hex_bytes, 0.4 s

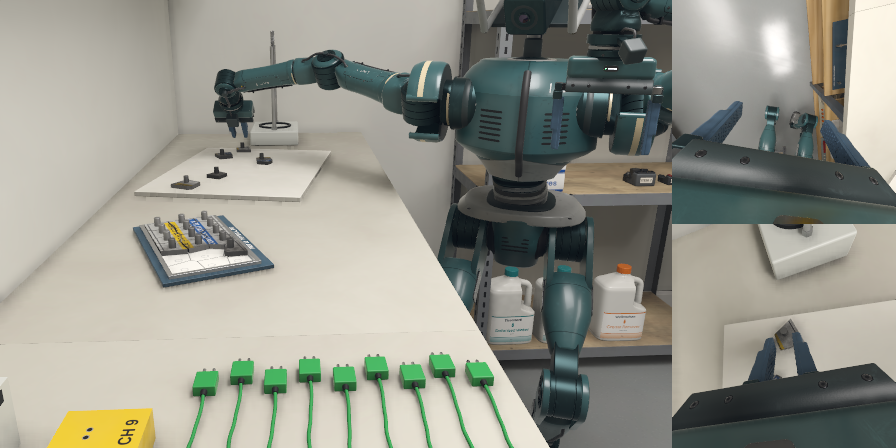R -292 318 1838, 4 77 64, 100 -1 -5, 25. L 383 165 874, 0 100 0, -94 0 35, 110. Base. Camera 391, 0 31 95, 100 0 0

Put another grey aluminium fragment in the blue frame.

7F67F29BA8267F97FBC53800800800800800800000800800800
